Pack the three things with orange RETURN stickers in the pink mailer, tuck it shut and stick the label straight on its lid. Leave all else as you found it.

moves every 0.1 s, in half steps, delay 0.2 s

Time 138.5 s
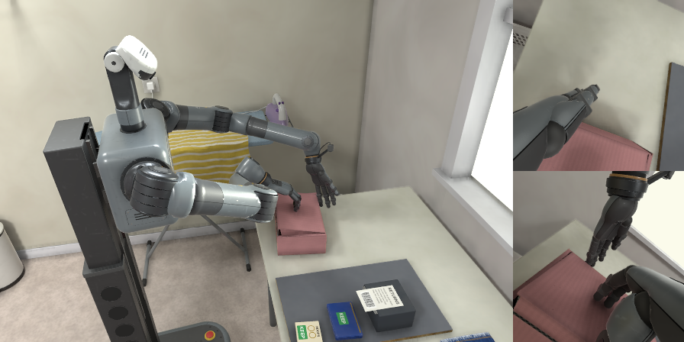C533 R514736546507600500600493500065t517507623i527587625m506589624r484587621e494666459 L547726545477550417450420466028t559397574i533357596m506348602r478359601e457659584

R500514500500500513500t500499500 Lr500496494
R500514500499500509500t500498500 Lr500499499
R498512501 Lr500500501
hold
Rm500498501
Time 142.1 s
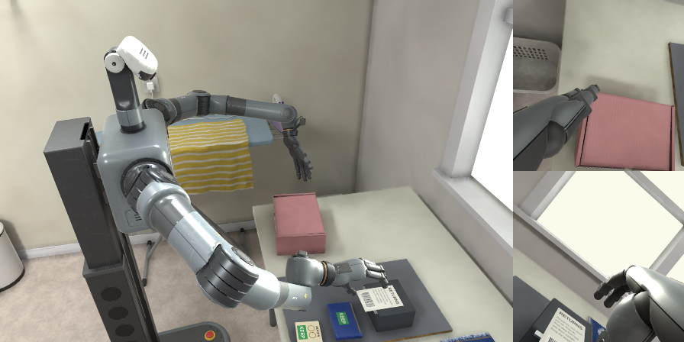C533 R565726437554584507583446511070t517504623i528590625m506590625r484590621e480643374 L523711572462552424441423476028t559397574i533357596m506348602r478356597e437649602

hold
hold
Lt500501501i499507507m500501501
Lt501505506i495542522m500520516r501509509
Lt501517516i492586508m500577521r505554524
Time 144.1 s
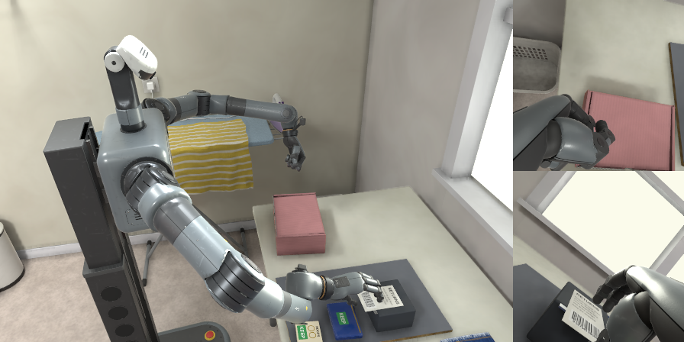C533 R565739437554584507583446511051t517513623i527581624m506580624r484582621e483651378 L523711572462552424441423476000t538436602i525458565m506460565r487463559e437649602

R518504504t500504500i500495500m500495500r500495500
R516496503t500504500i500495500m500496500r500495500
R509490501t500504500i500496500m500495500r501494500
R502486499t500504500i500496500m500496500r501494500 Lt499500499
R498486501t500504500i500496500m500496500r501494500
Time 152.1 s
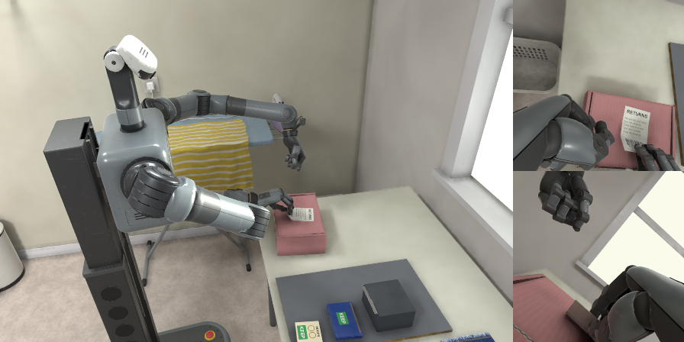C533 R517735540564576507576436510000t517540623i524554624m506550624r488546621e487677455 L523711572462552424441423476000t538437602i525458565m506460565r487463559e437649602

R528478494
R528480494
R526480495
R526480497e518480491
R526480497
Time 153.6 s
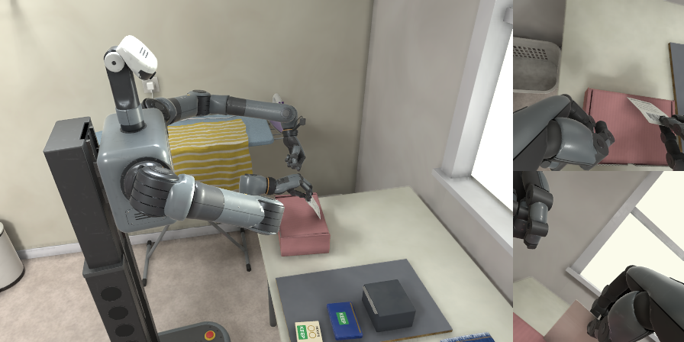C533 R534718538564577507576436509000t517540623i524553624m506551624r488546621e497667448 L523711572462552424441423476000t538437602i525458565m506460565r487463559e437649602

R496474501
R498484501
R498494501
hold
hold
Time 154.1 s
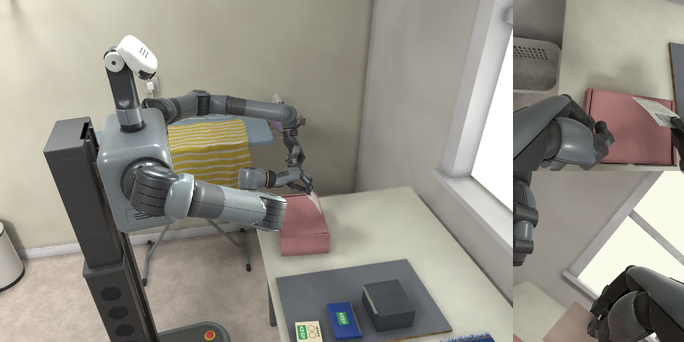C533 R534712538564577507576436509000t517540623i524553624m506551624r488546621e499664448 L523711572462552424441423476000t538437602i525458565m506460565r487463559e437649602

R495508504500496500500
R489514506500494500500
R486518507500494500500
R486518507500494500500
R489516506
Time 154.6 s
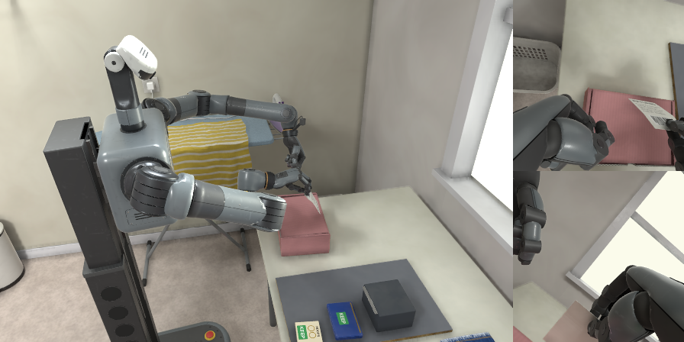C533 R533714539564577509576436512000t517540623i524553624m506551624r488546621e498665448 L523711572462552424441423476000t538437602i525458565m506460565r487463559e437649602

R495514504500498500500
R498514501
R497514499
R491516499
R487518500
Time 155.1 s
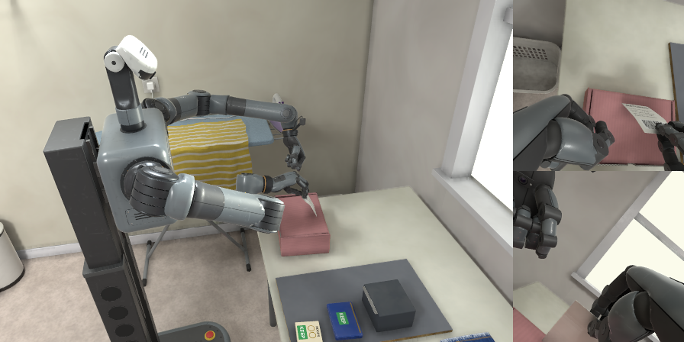C533 R531718541564577510575436514000t517540623i524553624m506551624r488546621e497667449 L523711572462552424441423476000t538437602i525458565m506460565r487463559e437649602

R483518500e496504506
R478516499
R478516497
R478518497
R480520499
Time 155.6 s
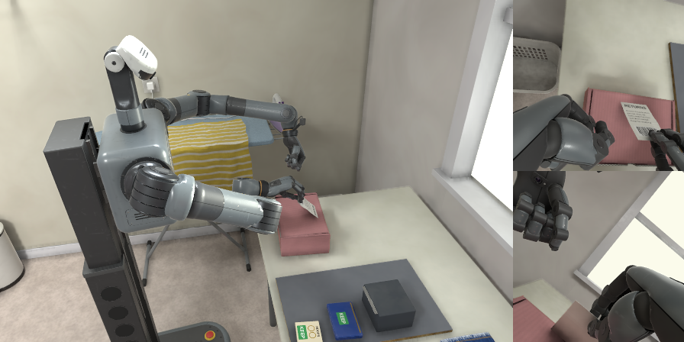C533 R526722541564577510575436514000t517540623i524553624m506552624r488546621e496669450 L523711572462552424441423476000t537437602i525458565m506460565r487463559e437649602

R485518501
R494510500
R497504499
hold
hold
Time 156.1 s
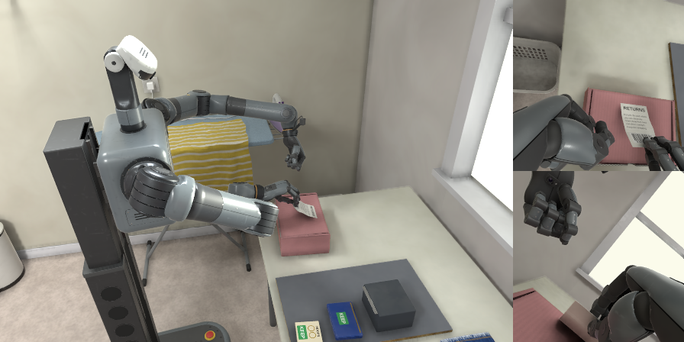C533 R523726540564576510575436514000t517540623i524553624m506552624r488546621e493672451 L523711572462552424441423476000t538437602i525458565m506460565r487463559e437649602

R494510500
R489520500
R487526500
R489526500
R489528498
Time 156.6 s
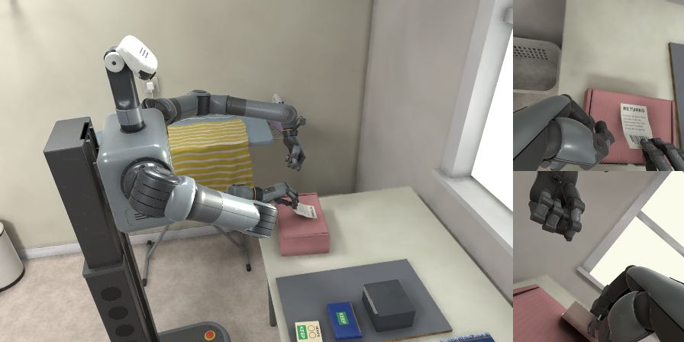C533 R521729540563577510575436514000t517540623i524553624m506552624r488546621e492673451 L523711572462552424441423476000t538437602i525458565m506460565r487463559e437649602

R489524500e492506507
R496514499
hold
hold
hold
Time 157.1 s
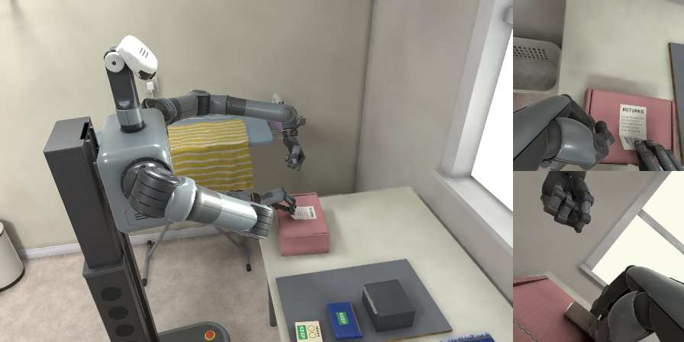C533 R519735540564576510575436514000t517540623i524553624m506552624r488546621e490676453 L523711572462552424441423476000t538437602i525458565m506460565r487463559e437649602

R502500499499500504500
R503500501499500509500
R504502501498500513500
R506502500499500515500
R504500501501500515500
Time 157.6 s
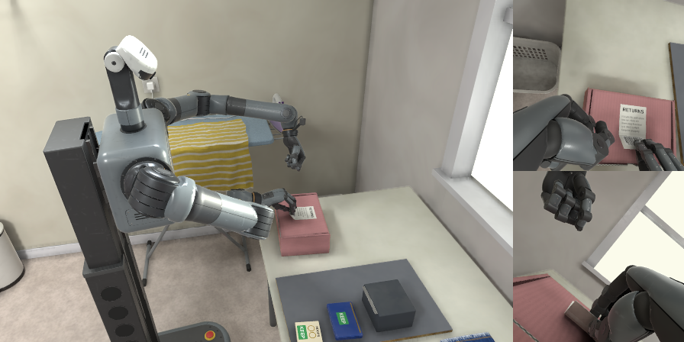C533 R519735540560579510578439514000t517540623i524553624m506552624r488546621e490675453 L523711572462552424441423476000t538437602i525458565m506460565r487463559e437649602

R502496499500500511500
hold
hold
R500500500
hold
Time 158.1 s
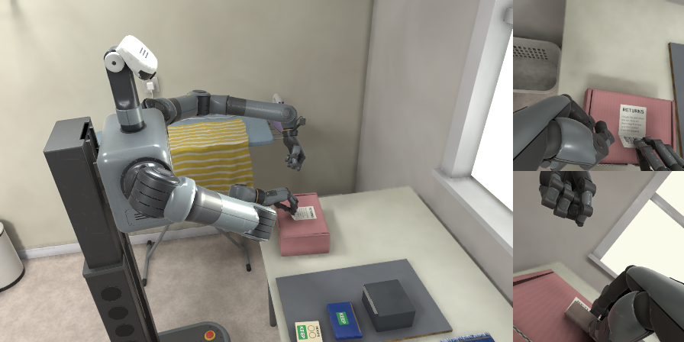C533 R520735540552585509583447514000t517540623i524553624m506552624r488546621e492674450 L523711572462552424441423476000t538437602i525458565m506460565r487463559e437649602

L501502497
L508510482
L519522463500498500500
L529538440
L536548425500496500500e538526471
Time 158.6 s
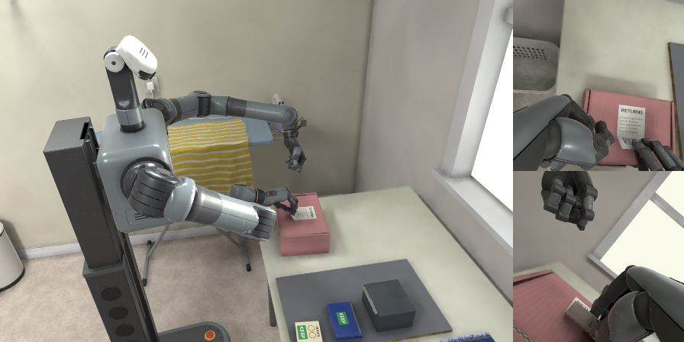C533 R520735540553585509583447514000t517540623i524553624m506552624r488546621e492674450 L524712570462552424441423476000t537437602i525458565m506460565r487463559e437650601

L542552417e544528463
L540552417502496499500e545528460
L530554425502496499500
L520550437
L509546450
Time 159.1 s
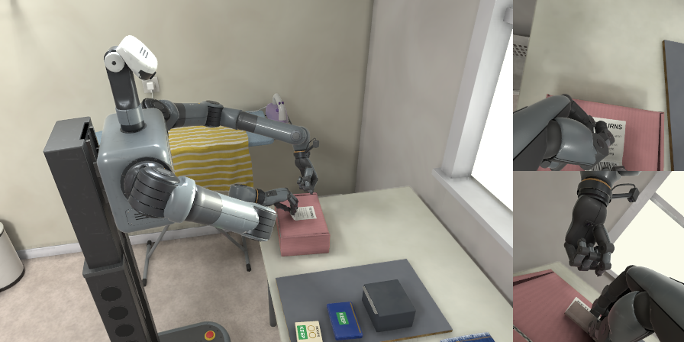C533 R520735540552585509583447514000t517540623i524553624m506552624r488546621e492674450 L535726550464552423442423474000t537437602i525458565m506460565r487463559e448657592

L503542461
L500532477500498500500
L500520489
L501514497
L500512500
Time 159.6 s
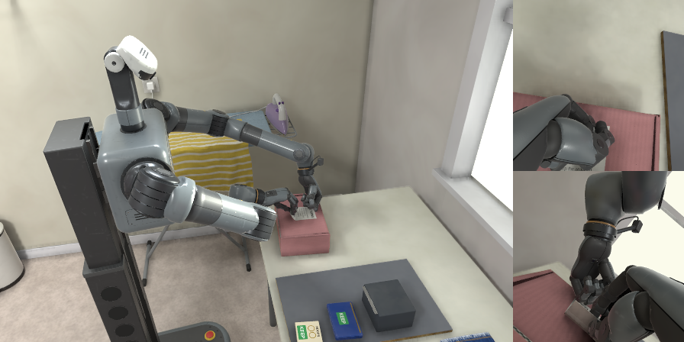C533 R520735540553585509583447514000t517540623i524553624m506552624r488546621e492675450 L537736539465552422442423474000t537437602i525458565m506460565r487463559e453664585

hold
L498504501m500499500
hold
hold
R500502500 L498506501
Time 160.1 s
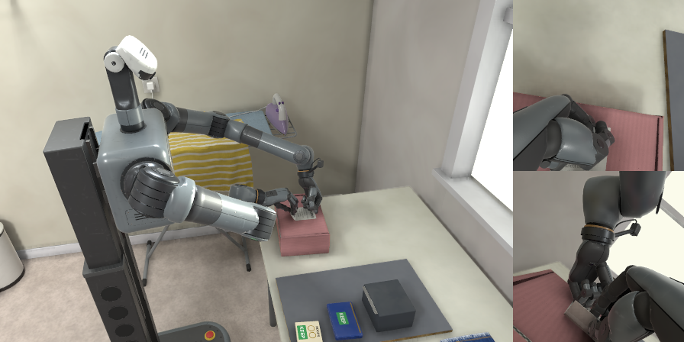C533 R520735540553585509583447514000t517540623i524553624m506552624r487546621e492675450 L537738539466553422442423473000t537437602i525458565m506460564r487463559e453665584

R500504500 L500508500
L498510501m500499502r500499501
L498512501
Rt501509498i499493498m500495498r500499499
L498512501r500499502
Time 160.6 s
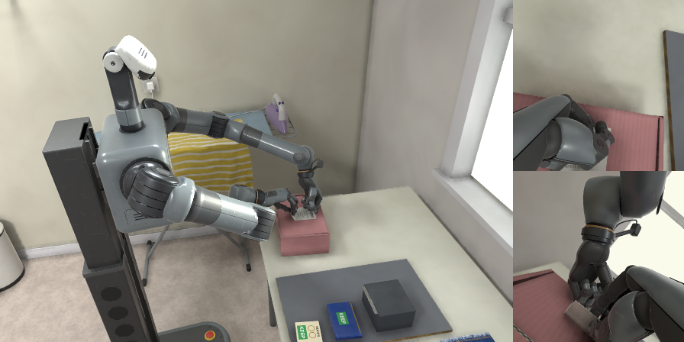C533 R520736540553584509583446514000t517540623i524553624m506552624r487547621e491675450 L537738539466553423442423473000t537437602i525458565m506460563r487463558e453665584

Lm500499503
hold
Rt501506498i500495498m500496498 Lm500498503r500499503
Rt500502499i500498499m500498499r500499500 L498514501m500498503
Rt500499500i500501500m500501500r500501500
Rt500498500i500501500r500502500 L498516501m500498504
Rt500498500i500502500m500502500r500503500
Rt500497500i500502500m500503500r500503500
Rt499492501i501506500m500507500r499507500 Lm500497504
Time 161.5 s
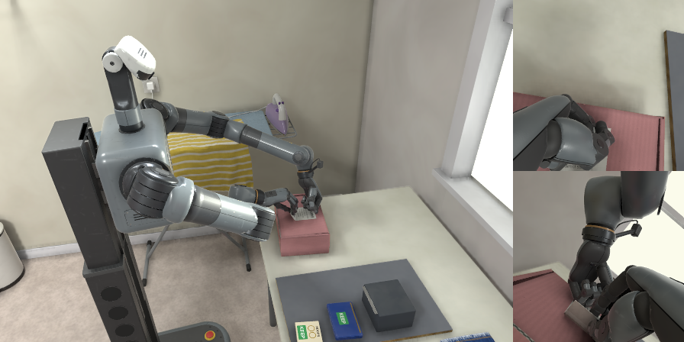C533 R520736540553584510583446514000t517540623i524555625m506554625r487548620e491675450 L537739539467554423442424472000t537437602i525458565m506460564r487463559e453665584

Rt499488501i501507500m500509500r499514501 Lr500498503
R503500501t499486501m500507500r499512500
R501500502t499486501 Lm500497505
R503498501t500497500r500503500 L499518503
R498496501t500503500
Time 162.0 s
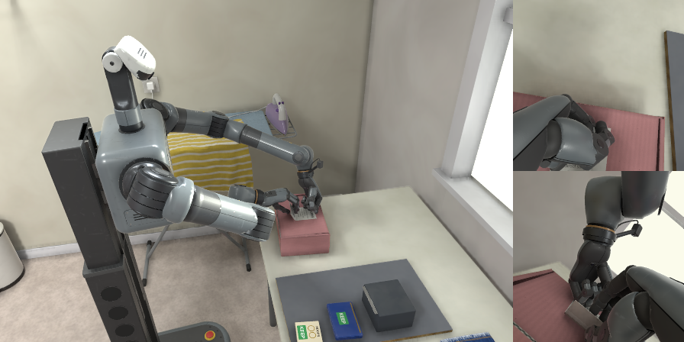C533 R519735540553584510583446514017t517529624i525563625m506563624r486562621e491675450 L537738539467555423441424471000t537437602i525458565m506460564r487462559e453665584

R492492501
R486490503 Lr500499503
R485490501e504492501
R484490502e503494501
R485490501
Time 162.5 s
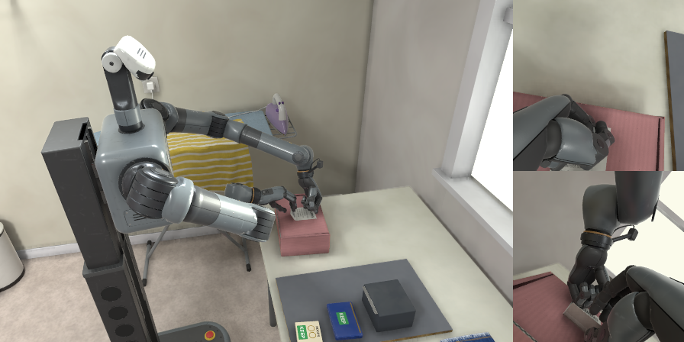C533 R516733540553584510583446514017t517530624i525563625m506563624r486563621e492675450 L537738539467555423441424471000t537437602i525458565m506460564r487462559e453665584

R485490501 Lm500497505
R490492502
R494496502
hold
hold
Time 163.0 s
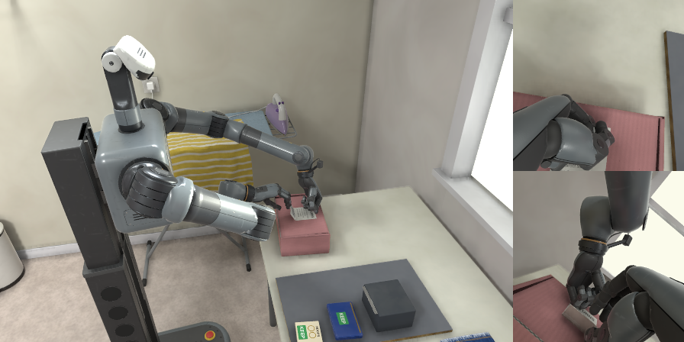C533 R511729539553584510583446514016t517530624i525563625m506563624r486563621e492674450 L537738539467555423441424471000t537437602i525458565m506460565r487463560e453665584

hold
hold
R507504502 Lr500498502
R510506503
R510506505
Lr500499502
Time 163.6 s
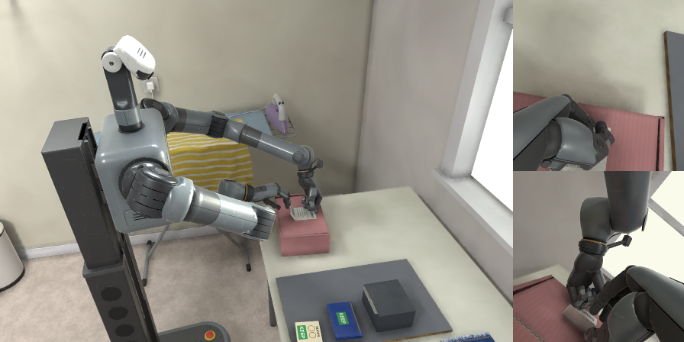C533 R511729540553584510583446514016t517530624i525563625m506563624r486563621e492674450 L537738539467555423441424471000t537437602i525458565m506460565r487462560e453665584

R505504502
hold
hold
R497490491t500496500i500504500m500504500r500504500 L496506501
R487476477t500490500i501510500m500510500r499510500 L492496501
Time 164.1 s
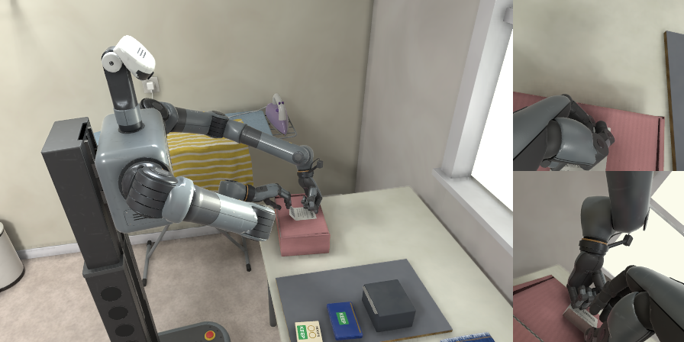C533 R512730540553584510583446514016t517530624i525563625m506563624r486563621e492674450 L537738539467555423441424471000t537437602i525458565m506460565r487462559e453665584

R480466458t500485500i501515500m500515500r499511500e520486463 L481494501r500500501
R474460441t500482500i502517500m500517500r499513500 L466496500m500498503r500501499
R478462423t500486500i501513500m500513500r499514500 L454500497r500501498
R485470412e519482425 L456506497
R493476411e519478423 L473514497m500500499
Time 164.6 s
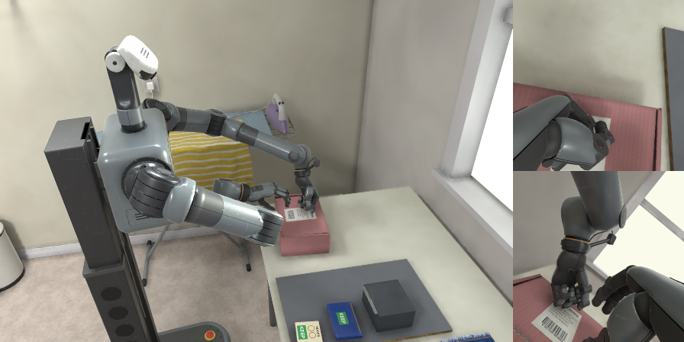C533 R507722529552585510583447514049t517514624i527580625m506580625r485577621e495672443 L532737539466553423442423473000t537437602i525458565m506457569r487462561e450664588

R496478418e514478427 L489522498m500501499
R498486435498500501500e507484442 Lm500501499
R499490456e503488461 Lm500501500
R499496479e502494482 L491502499m500500499
R501500496 L487490498
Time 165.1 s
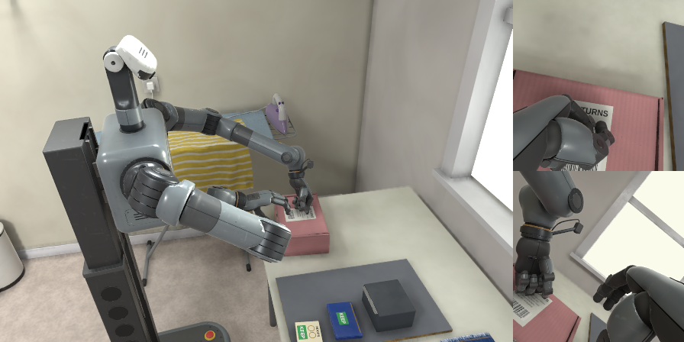C533 R505716509552585510584447514060t517508624i527585625m506585625r484585621e499667424 L528738538466554423441424473000t537437602i525458565m506459566r487462559e446664591

L478488499e485488516
L465494498e478486521
L456502497m500501499
L459508498
L474516499
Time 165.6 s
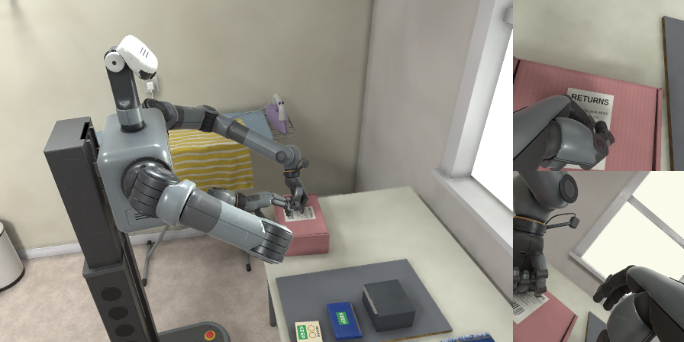C533 R505715507552585509584447514060t517508624i527585625m506585625r484585621e500666422 L522737538466553422442423473000t537437602i525458565m506459565r487462559e442662594

L491518499
L500514500
L500506500
L500490500m500499502
L499468504
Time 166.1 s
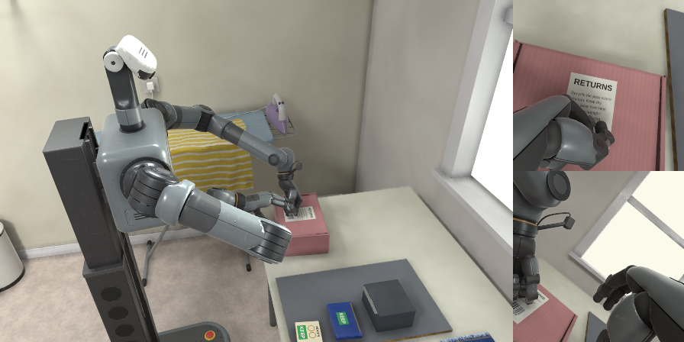C533 R505715507552585509584447514060t517508624i527585625m506585625r484585621e500666422 L518739538466553423442423473000t537437602i525458565m506460563r487463558e438663596

L501448525
L498438548
L499438566
L500442577m500500499
L502444582
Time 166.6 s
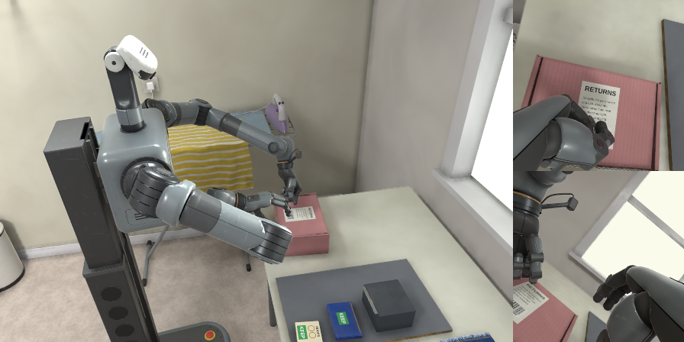C533 R505715507552585509584447514060t517508624i527585625m506585625r484585621e499666422 L518728545466553422442423473000t537437602i525458565m506459565r487462559e436658599

L502444580
L500446577
L498452571
L499462556e498474507
L500474536
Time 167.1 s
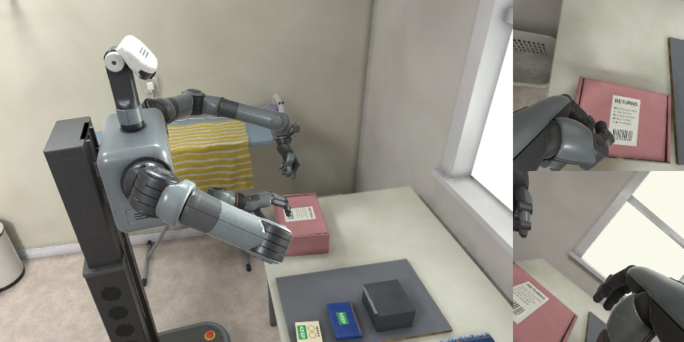C533 R505715507552585509584447514060t517508624i527585625m506585625r484585621e500666422 L517713566466553422442423473000t537437602i525458565m506459564r487462559e431649604

L501486519
hold
hold
hold
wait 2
R497498499
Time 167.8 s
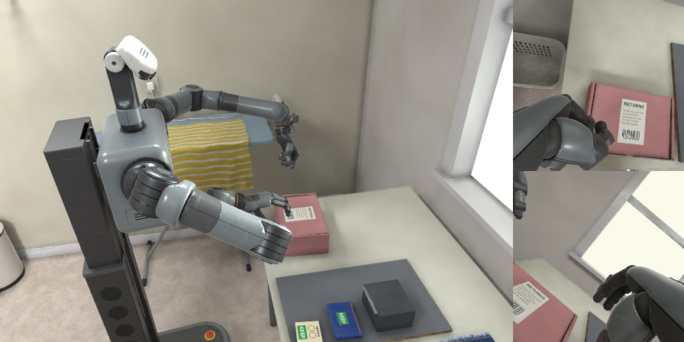C533 R505715507552585509584447514060t517508624i527585625m506585625r484585621e500666422 L517708573466552422442423474000t537437602i525458565m506459564r487462559e430645605

R495498498
R497498497
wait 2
Rt500498500i500502500m500502500r500502500
Rt500493500i501508500m500508500r499507500
Rt500487500i501513500m500513500r499513500
Rt500484499i501513500m500517500r499515500
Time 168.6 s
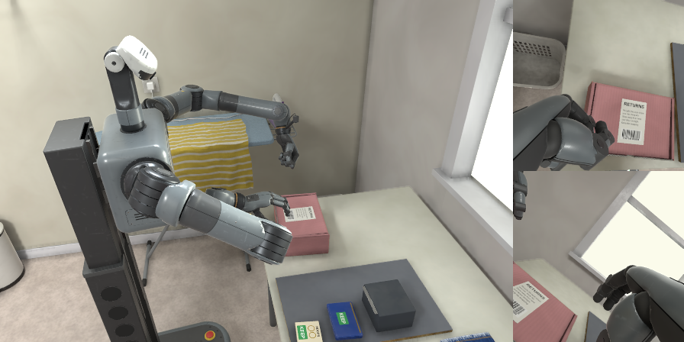C533 R505715507552585509584447514061t517508624i527585625m506585625r484585621e499666421 L517708573466552422442423474000t537437602i525458565m506459564r487462559e430645605

Rt501485498i501511499m500515500r499514500
Ri501508499m500510500r499510500
Ri501506499
hold
hold
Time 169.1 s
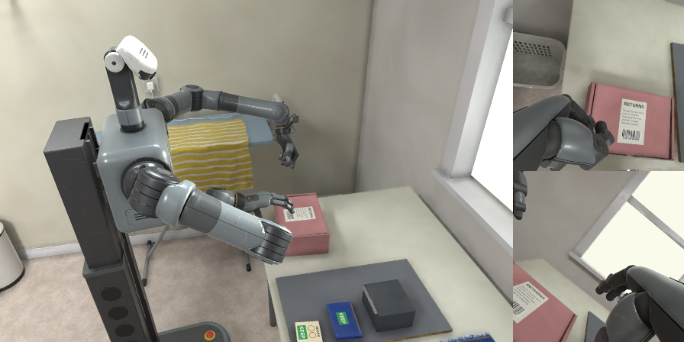C533 R505715507552585509584447514096t517489622i529603624m506606625r482605621e499666422 L517708573466552422442423474000t537437602i525458565m506459564r487462559e430645605

hold
Lt499499500i500502501
Lt499507507i499508517m500502509r500501503
Lt495527520i499493546m500494534r501504519
Lt490556522i502459560m500468555r499481553
Lt482561512i505433547m500435550r496446559
Lt483547501i505442518m500440528r494429541
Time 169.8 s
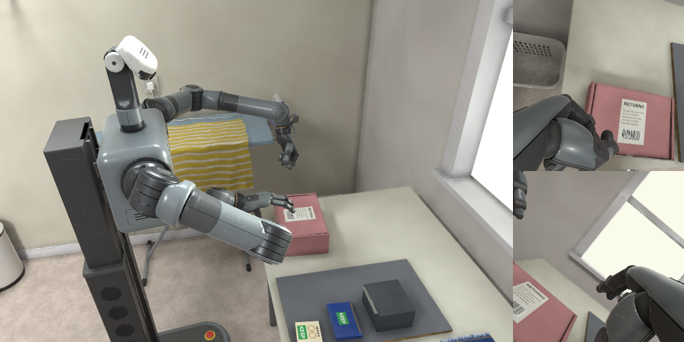C533 R505715507552585509584447514096t517487622i529604624m506607625r482607621e499666422 L517708573466552422442423474000t538456617i523464589m506461585r488466570e430645605

Lt488527496i503469498r496451513
Lt494512497i501489497m500485499
Lr499490498
hold
hold
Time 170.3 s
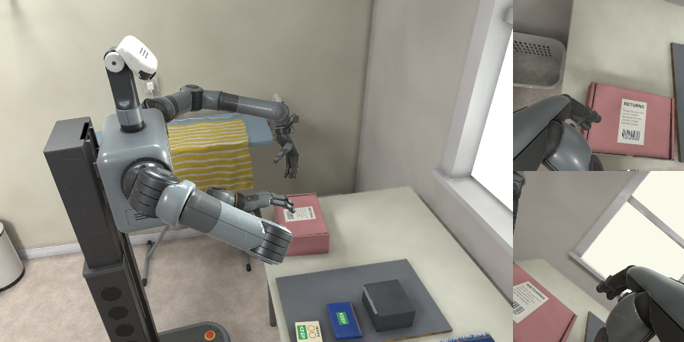C533 R505715507552585509584447514096t517487622i529604624m506607625r482607621e499666422 L517708573466552422442423474096t517512622i529397624m506395625r483401622e430645605

hold
hold
hold
hold
hold
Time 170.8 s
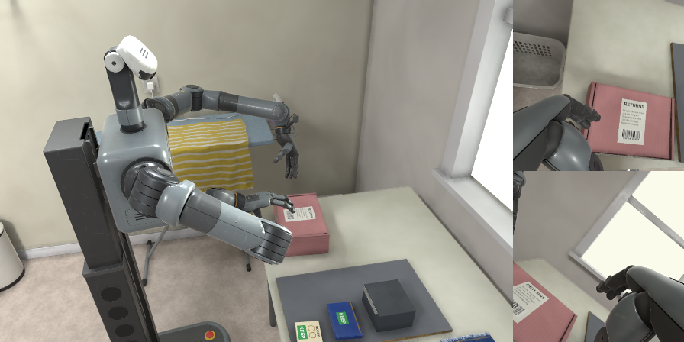C533 R505715507552585509584447514096t517487622i529604624m506607625r482607621e499666422 L517708573466552422442423474096t517513622i529395624m506393625r482393621e430645605

hold
hold
hold
hold
hold
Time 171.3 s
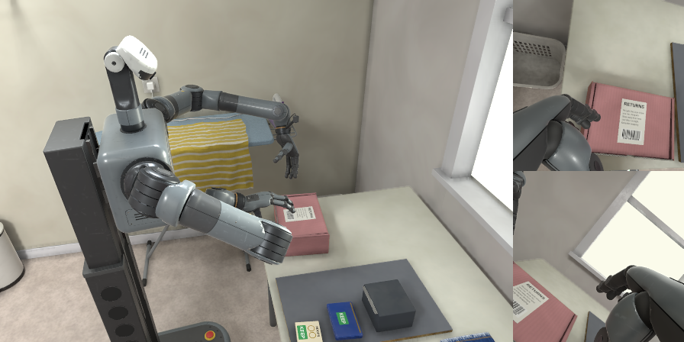C533 R505715507552585509584447514096t517487622i529604624m506607625r482607621e499666422 L517708573466552422442423474096t517513622i529395624m506393625r482393621e430645605

done
